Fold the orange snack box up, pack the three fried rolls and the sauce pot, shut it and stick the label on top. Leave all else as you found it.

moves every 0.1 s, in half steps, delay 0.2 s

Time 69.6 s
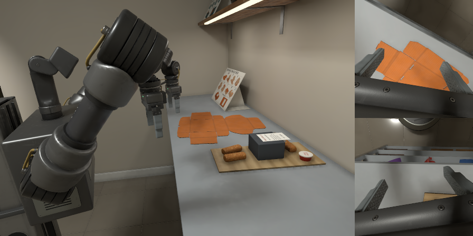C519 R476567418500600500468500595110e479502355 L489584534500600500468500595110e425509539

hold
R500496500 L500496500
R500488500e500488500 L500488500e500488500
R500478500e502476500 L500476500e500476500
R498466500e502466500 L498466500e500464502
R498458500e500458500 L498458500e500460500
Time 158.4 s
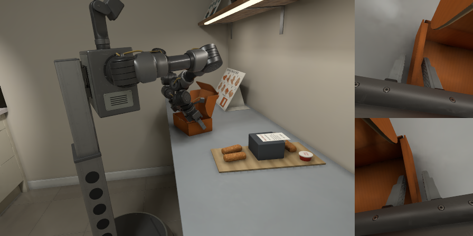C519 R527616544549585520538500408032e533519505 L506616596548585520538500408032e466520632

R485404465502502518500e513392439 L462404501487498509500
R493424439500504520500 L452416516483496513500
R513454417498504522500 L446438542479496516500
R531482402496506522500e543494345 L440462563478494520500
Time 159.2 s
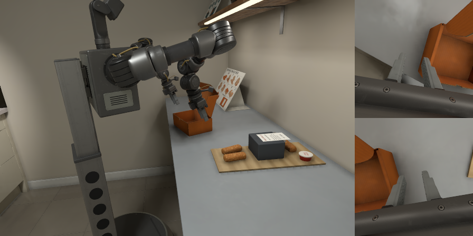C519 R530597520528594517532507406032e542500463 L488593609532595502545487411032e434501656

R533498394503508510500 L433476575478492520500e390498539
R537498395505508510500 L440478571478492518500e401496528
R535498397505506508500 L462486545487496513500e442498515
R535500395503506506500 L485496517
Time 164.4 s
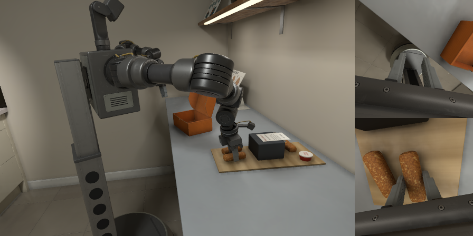C519 R551620461518596519518516403033e520523396 L471587628515597484553478418032e408501666

R500422500500500500509
R496404504498500500497
R486406525498498502500e505460508
R475426552496496502500e531454539
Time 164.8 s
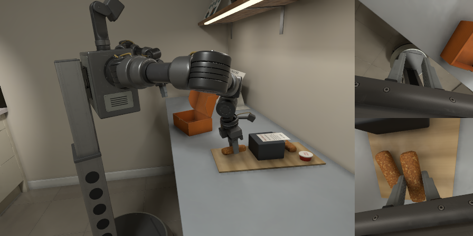C519 R551606461518596519519516403032e517519394 L471587628515598484553478418032e408501666

R467456577494494503509
R460482595492492503497
R455496603492492503500
R455500601494492501500e562468620
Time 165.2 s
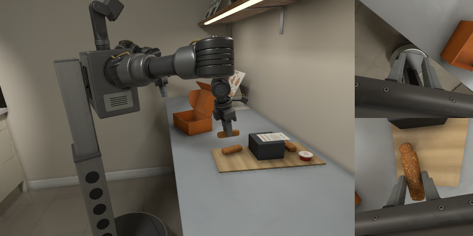C519 R544596475516597516522513403031e527511406 L471587628515598484553478418032e408501666

R453500600494490501509
R453498600494490499497
R453498598492492499496
R455500599494492499500
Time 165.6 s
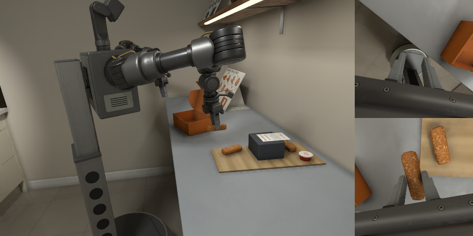C519 R535596496515598512528508404030e539505433 L471587628515598484553478418032e408501666

R455500601494492497500e511478650
R455498603496492496500
R455498601497492494500
R457500599499492494496
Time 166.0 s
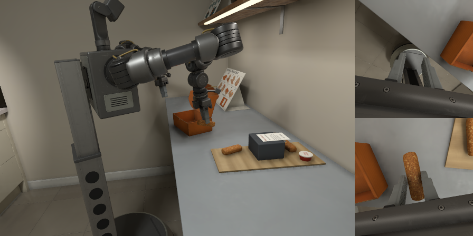C519 R526596517516598509533503406028e542501464 L471587628515598484553478418032e408501666

R461500603498492496509
R467500604e462484615
R475502608500498498497e454476610
R479502609500498496496e453486600
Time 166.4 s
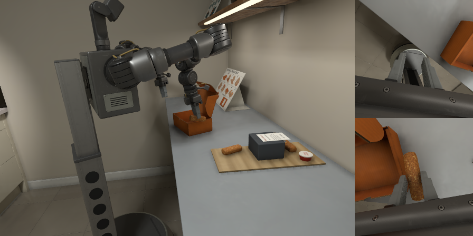C519 R518596538518598508538500407027e536500490 L471587628515598484553478418032e408501666

R481502609e456504591
R483502599e459510577
R491502563502500500497
hold
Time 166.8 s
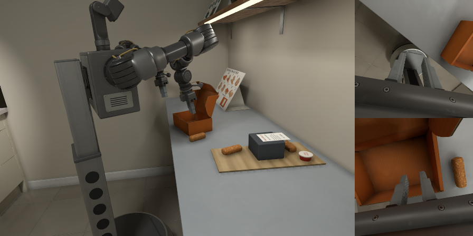C519 R513596560520598507539499408023e527499509 L471587628515597484553478418032e408501666

R502500500502500500497
hold
R500500498500500500497
hold
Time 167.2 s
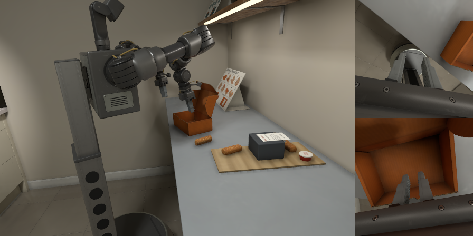C519 R513597563519598508539500408017e526499511 L471587628515598484553478418032e408501666

R500500500500500500497
R500500500
R500500498500500500497
hold
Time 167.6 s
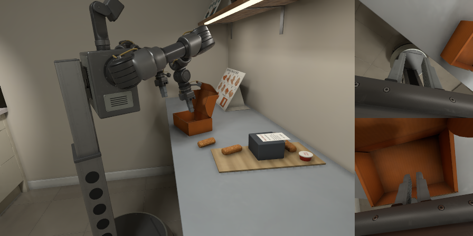C519 R513597563519598508539500408011e526500511 L471587628515597484553478418032e408501666

R500500500500500500497
hold
hold
hold
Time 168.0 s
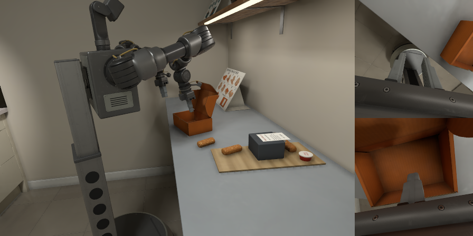C519 R513597563519598508539500408000e526500511 L471587628515597484553478418032e408501666

hold
hold
hold
hold
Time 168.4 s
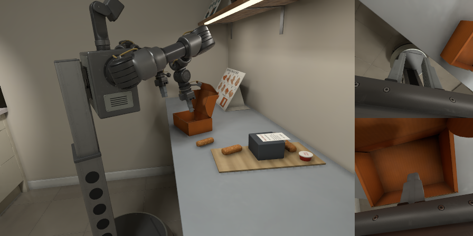C519 R513597563519598508539500408000e526500511 L471587628515597484553478418032e408501666

hold
hold
R510498455500500500540
R518496411500500500540
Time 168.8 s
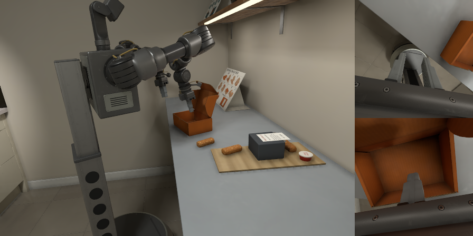C519 R513597563519598508539500408000e526500511 L471587628515597484553478418032e408501666

R524494386500500500540
R524496386500500500540
R524498390500498500533e534486405
R521498391
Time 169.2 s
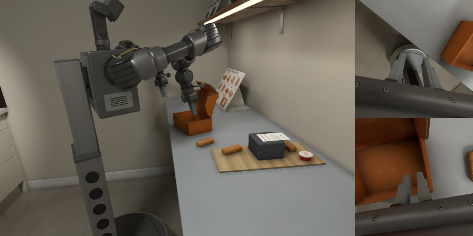C519 R517596543520598508539500408028e534498495 L471587628515597484553478418032e408501666

R521498391500494500500
R522500389498492502500
R522502387498492502500
R519502395500492500500
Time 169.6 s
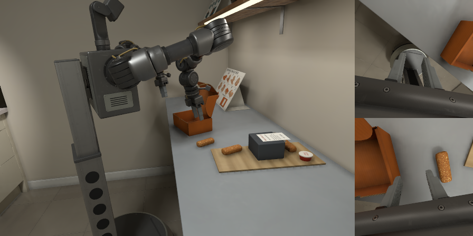C519 R522596520519598509542500409046e540497472 L471587629515597484553478418032e408501666

R512500435
hold
hold
hold
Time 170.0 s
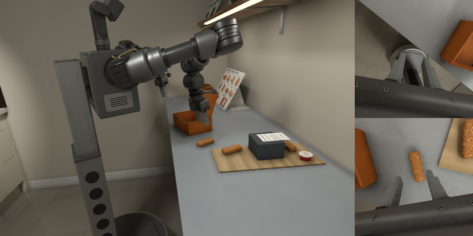C519 R525596505519598510546501411046e541499455 L471586628515598484553478418032e408501666

hold
R499542494e507530511
R497582490e515566513
R497606492498498500500e517592514
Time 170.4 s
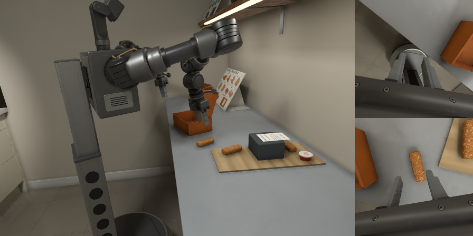C519 R524598506519598510545500411046e542501456 L471587628515597484553478418032e408501666

R500602496e512592503
R504584498e506572501
R506558503
R504530502
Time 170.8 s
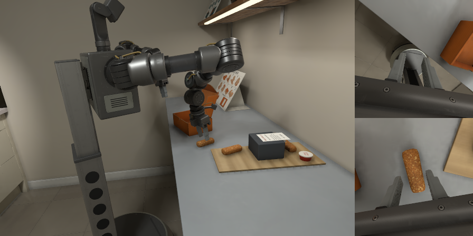C519 R525619505518598509546499411046e544518458 L471587628515597484553478418032e408501666

hold
hold
hold
R500500500500500500497
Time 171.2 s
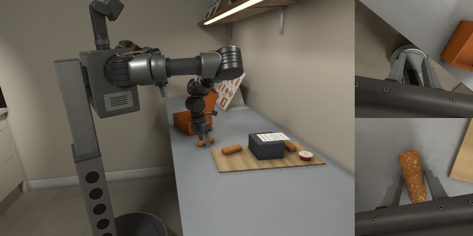C519 R525623505519598509546499411046e544522458 L471587628515598484553478418032e408501666

R500500500500500500496
hold
hold
R500498500500500500497
hold
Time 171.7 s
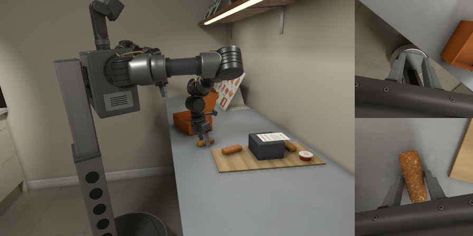C519 R525623505519598509546499411042e544522458 L471587628515597484553478418032e408501666

R500500500500500500497
hold
R500500500500500500497
hold
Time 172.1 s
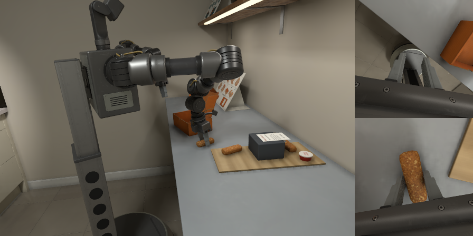C519 R525623505519598509546499411036e544522458 L471587628515597484553478418032e408501666

R500500500500500500497
hold
hold
hold
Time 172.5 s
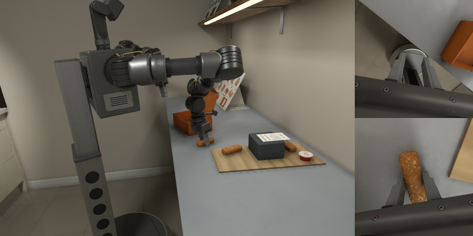C519 R525623505519598509546499411031e544522458 L471587628515597484553478418032e408501666

R500478498500500500497
R500454500500500500496
R500424502
R498406504
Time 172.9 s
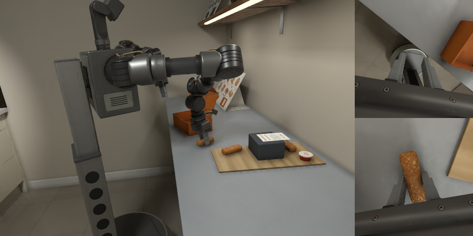C519 R525618505519598509546499411029e544518458 L471587628515598484553478418032e408501666

R494404518500502500500e490412505
R491416537e485418533
R482446565500506502500e484442573
R478474588500508502500
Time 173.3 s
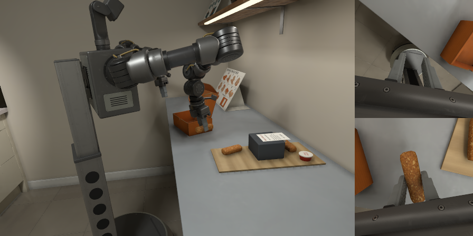C519 R524600509519598510546500411028e542501460 L471587628515598484553478418032e408501666

R475492602500508500500
R475498604500506500500
R475502602500506500500
R477502602
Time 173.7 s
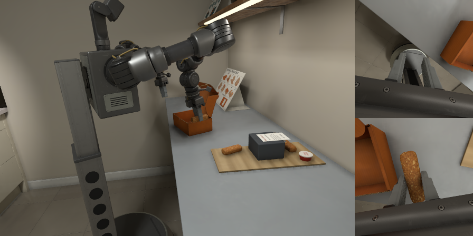C519 R520596528519598508541500409028e538498481 L471587628515598484553478418032e408501666

R481502603e466502591
R483502603500502500500
R483502605
R484502597
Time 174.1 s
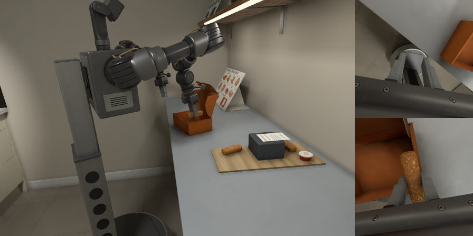C519 R515597549519598507539499408028e531499501 L471587628515598484553478418032e408501666

R491502561
R496500524
hold
hold
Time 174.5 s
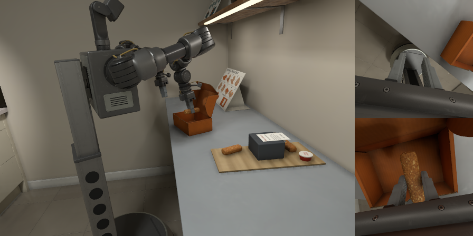C519 R513598563519598507538499408028e526501511 L471587629515597484553478418032e408501666

hold
hold
R508536505
R517574508
